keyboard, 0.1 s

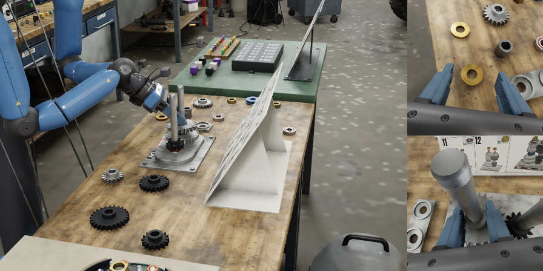R -81 629 1471, 73 68 -1, -1 0 -100, 34. L -177 669 1689, 46 69 57, 78 0 -63, 66. Base. Camera 734, -1 43 91, 100 2 0

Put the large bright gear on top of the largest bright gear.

R> f1 z14
